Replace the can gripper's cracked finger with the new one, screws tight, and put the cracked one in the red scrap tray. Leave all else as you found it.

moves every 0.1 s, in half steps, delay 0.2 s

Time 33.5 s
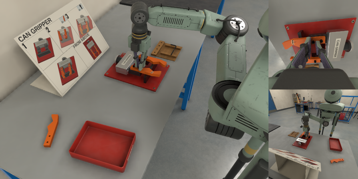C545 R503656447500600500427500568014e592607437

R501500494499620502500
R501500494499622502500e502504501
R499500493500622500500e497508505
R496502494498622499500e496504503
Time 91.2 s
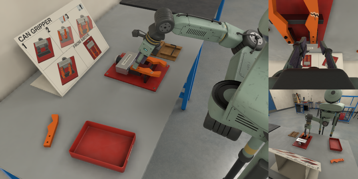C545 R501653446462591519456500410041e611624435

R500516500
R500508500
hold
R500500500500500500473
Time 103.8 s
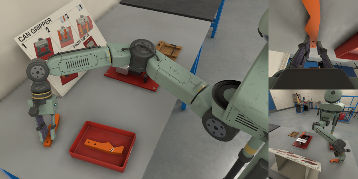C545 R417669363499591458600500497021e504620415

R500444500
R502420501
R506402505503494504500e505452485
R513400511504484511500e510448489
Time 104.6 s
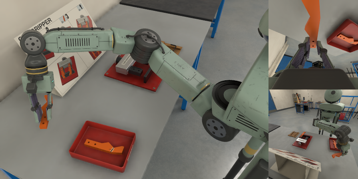C545 R422643368495592461597514521021e509609416

R546500547513436528500e550508544
R547502545516436527500
R545502544516438527500
R547500545516438526500
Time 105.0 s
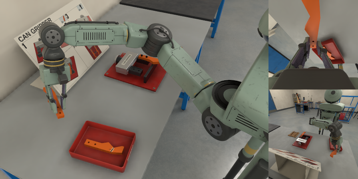C545 R432643378491594468572529564021e520610426

R546500547517436524500e549510532
R546500547517436524500
R547500545518434522500
R545500544519436520500
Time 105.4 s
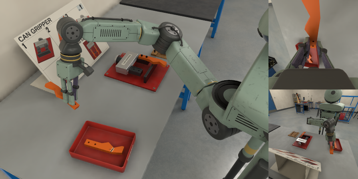C545 R442643388486596475529529591021e531614434

R545500546522434519500e546518524
R545500544522436519500e551514522
R545500544523436518500e552514521
R548500548523434516500
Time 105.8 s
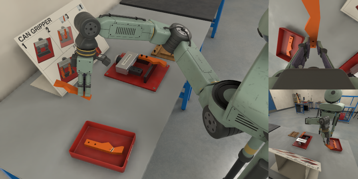C545 R452643397481596481479515597021e542618439

R546500547523434516500
R545500544524436514500
R547500545525436512500e561502512
R545500544525436512500e567490508
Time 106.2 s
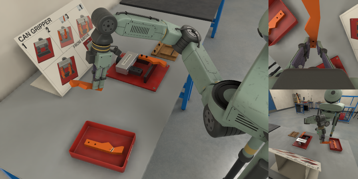C545 R463643407477597489436494576021e552624443

R545500544526436510500e561502507
R546500547527436509500e556516507
R546500547530436508500e563508504
R545500544530436508500e567498499
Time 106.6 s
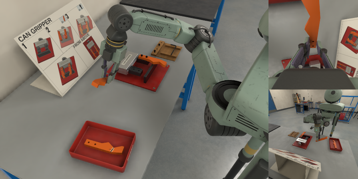C545 R473643417473596496410476535021e566624445

R545498544529436505500e563508499
R546498547530436503500e558520499
R546500547531436504500e557522496
R547500545532436502500e567504490
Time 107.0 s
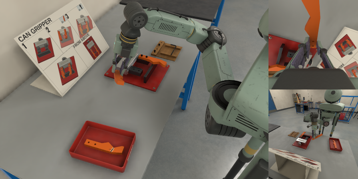C545 R484643428468595504407470478021e579626445

R547500545533438500500e566502487
R545500544534438499500e556516489
R545500544534438499500e552528489
R545504544533440496500e550532489
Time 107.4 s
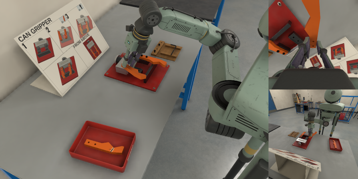C545 R493643436464593510425479437021e593629443

R541520540531446495500e548540488
R532538531524458496500
R519542520515474496500
R507532508505490498500
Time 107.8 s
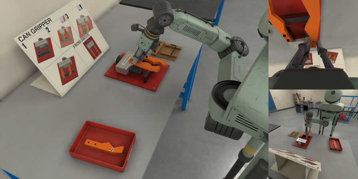C545 R501647444461591516455497410021e603638440

R500518500
hold
hold
hold
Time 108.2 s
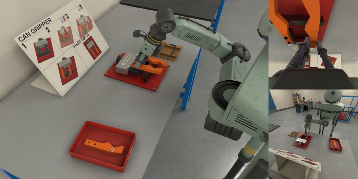C545 R502652445461591517459500409021e604641439

R500502500
R499506502500498500500
R497510501
R498512499
R500510500
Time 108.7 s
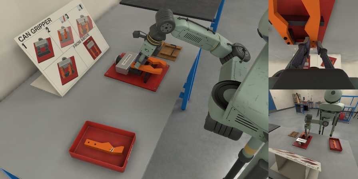C545 R502653446461591516460500408021e604642439

R500510500
R500512500
R500512500
R500508500
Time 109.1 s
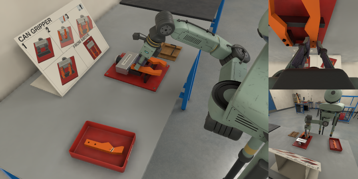C545 R502656445461591516460500408021e605644439

hold
hold
R497502501
R496502503500500500515
hold
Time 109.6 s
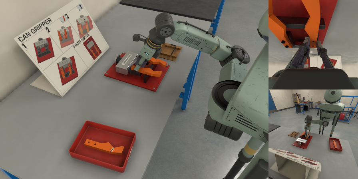C545 R502656445461591516460500408021e605645439

hold
hold
hold
hold
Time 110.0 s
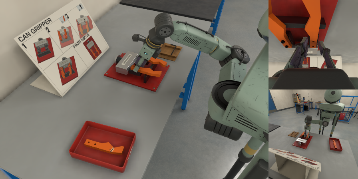C545 R501657446461591516460500408036e604645439

R498498499
R498486499
R502472501500502500503e499478502
R506454510496510500500e496464503
R513444524489522499500
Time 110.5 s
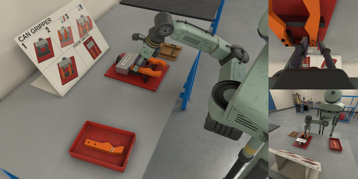C545 R501654446461591517460500408037e604642439

R522462546479544499500
R531488568470566499496e514466494
R539502585465584499500e518462491
R546504593464594496495e513454491
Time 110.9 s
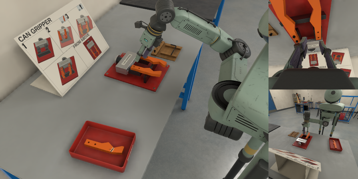C545 R506646455467593514434488426038e604635439

R546506593467596495500e503454493
R546506598469600494500e493456497
R548506599472602493497e487442496
R547506596476602491495e479442497
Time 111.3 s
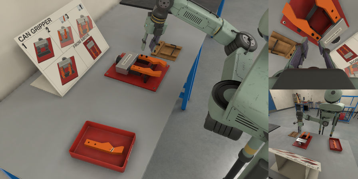C545 R516647475478597509403479492033e605626438

R548506599479604488500e465456503
R544508597482604487500e451472510
R544514592486598487500e445480513
R539526581491586487496e447492512
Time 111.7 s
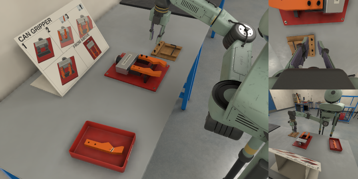C545 R526649496490599503424491564028e597616439

R528546562496566489500
R519566544500546491500
R509562522500524496500
R501540507501508498500
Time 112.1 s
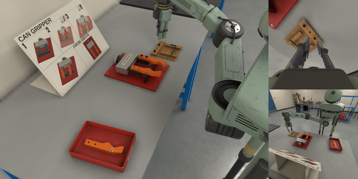C545 R533659510500600500467500594024e589618442

R500518500
R500506500
hold
hold
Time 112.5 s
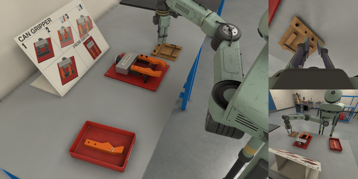C545 R533663510500600500468500595024e589621442

R498510499500500500496
R499518497500500500493
R499524497
R501522498
hold
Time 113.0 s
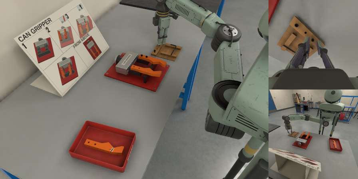C545 R533666510500600500468500595017e590622442

R500504500
hold
R500500500498498499490
hold
